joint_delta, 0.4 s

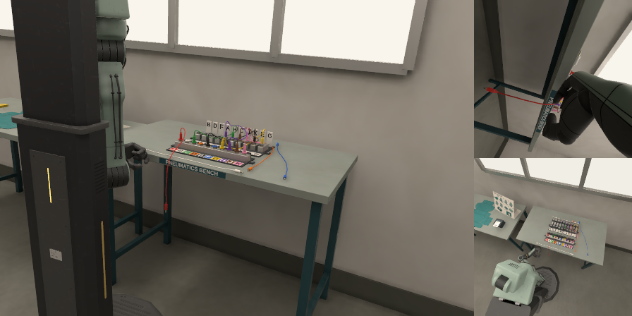R joints -58 -12 108 -81 -109 13, 371 39 842, 3 -95 -31, 99 0 12, 15, tips 22 32 129, 23 80 131, 8 52 89, -13 48 79. Torso joints 608. Base. Camera -963 -837 1400, 90 31 -31, 34 -94 7

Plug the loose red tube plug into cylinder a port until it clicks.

R554538283573539671501t500500500r500500499 B500500500
